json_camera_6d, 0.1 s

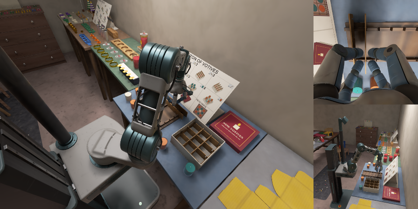R 103 -23 838, -4 68 73, -99 -13 8, 22, tips 0 -21 157, 20 0 158, 0 21 158, -21 0 157. Base. Camera 694, 4 -68 -73
{"arm": {"position": [0.103, -0.023, 0.838], "rotation": [-0.151, 0.722, -0.675, -0.988, -0.134, 0.077], "gripper": 0.022, "thumb": [0.000, -0.021, 0.157], "index": [0.020, 0.000, 0.158], "middle": [0.000, 0.021, 0.158], "ring": [-0.021, 0.000, 0.157]}, "base": [0.000, 0.000, 0.000]}

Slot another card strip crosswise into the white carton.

{"arm": {"position": [0.104, -0.020, 0.840], "rotation": [-0.152, 0.722, -0.676, -0.988, -0.135, 0.077], "gripper": 0.023, "thumb": [0.000, -0.020, 0.157], "index": [0.020, 0.000, 0.158], "middle": [0.000, 0.021, 0.158], "ring": [-0.021, 0.000, 0.158]}, "base": [0.000, 0.000, 0.000]}
